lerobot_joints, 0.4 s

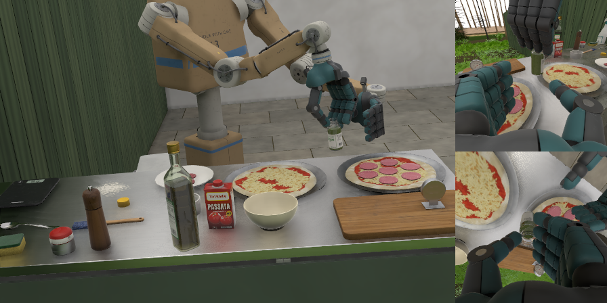R joints 59 -2 63 5 -107 -52, 687 -62 198, 18 2 -98, 32 95 8, 21, tips 0 -32 179, 43 15 184, 14 15 184, -14 15 184, -43 15 184. L joints 35 15 47 102 -72 -10, 669 71 132, 31 -94 -10, -95 -31 -5, 72, tips 0 50 180, 43 -48 184, 14 -48 184, -14 -48 184, -43 -48 184. Torso joints 669. Camera 1755 -1454 741, -71 62 -34, 68 73 -10
{"right_j1.pos": 59.1, "right_j2.pos": -2.1, "right_j3.pos": 62.5, "right_j4.pos": 5.1, "right_j5.pos": -106.9, "right_j6.pos": -52.0, "right_grip.pos": 14, "right_thumb_x.pos": 0.0, "right_thumb_y.pos": -32.4, "right_thumb_z.pos": 179.1, "right_index_x.pos": 42.7, "right_index_y.pos": 14.7, "right_index_z.pos": 183.6, "right_middle_x.pos": 14.2, "right_middle_y.pos": 14.7, "right_middle_z.pos": 183.6, "right_ring_x.pos": -14.2, "right_ring_y.pos": 14.8, "right_ring_z.pos": 183.6, "right_little_x.pos": -42.7, "right_little_y.pos": 14.7, "right_little_z.pos": 183.6, "left_j1.pos": 34.8, "left_j2.pos": 14.8, "left_j3.pos": 47.2, "left_j4.pos": 102.0, "left_j5.pos": -72.0, "left_j6.pos": -9.9, "left_grip.pos": 46, "left_thumb_x.pos": 0.0, "left_thumb_y.pos": 50.3, "left_thumb_z.pos": 180.4, "left_index_x.pos": 42.7, "left_index_y.pos": -47.8, "left_index_z.pos": 183.7, "left_middle_x.pos": 14.2, "left_middle_y.pos": -47.8, "left_middle_z.pos": 183.7, "left_ring_x.pos": -14.2, "left_ring_y.pos": -47.8, "left_ring_z.pos": 183.7, "left_little_x.pos": -42.7, "left_little_y.pos": -47.8, "left_little_z.pos": 183.7, "t1.pos": 669.5}

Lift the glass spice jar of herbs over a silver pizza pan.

{"right_j1.pos": 64.9, "right_j2.pos": -5.2, "right_j3.pos": 54.4, "right_j4.pos": 5.8, "right_j5.pos": -104.7, "right_j6.pos": -49.4, "right_grip.pos": 4, "right_thumb_x.pos": 0.0, "right_thumb_y.pos": -6.4, "right_thumb_z.pos": 169.4, "right_index_x.pos": 42.7, "right_index_y.pos": 2.6, "right_index_z.pos": 178.8, "right_middle_x.pos": 14.2, "right_middle_y.pos": 1.6, "right_middle_z.pos": 178.5, "right_ring_x.pos": -14.2, "right_ring_y.pos": 2.6, "right_ring_z.pos": 178.8, "right_little_x.pos": -42.7, "right_little_y.pos": 2.6, "right_little_z.pos": 178.8, "left_j1.pos": 34.8, "left_j2.pos": 14.7, "left_j3.pos": 47.3, "left_j4.pos": 101.9, "left_j5.pos": -71.9, "left_j6.pos": -9.7, "left_grip.pos": 47, "left_thumb_x.pos": 0.0, "left_thumb_y.pos": 50.9, "left_thumb_z.pos": 180.4, "left_index_x.pos": 42.7, "left_index_y.pos": -47.3, "left_index_z.pos": 183.8, "left_middle_x.pos": 14.2, "left_middle_y.pos": -47.3, "left_middle_z.pos": 183.8, "left_ring_x.pos": -14.2, "left_ring_y.pos": -47.3, "left_ring_z.pos": 183.8, "left_little_x.pos": -42.7, "left_little_y.pos": -47.3, "left_little_z.pos": 183.8, "t1.pos": 669.5}
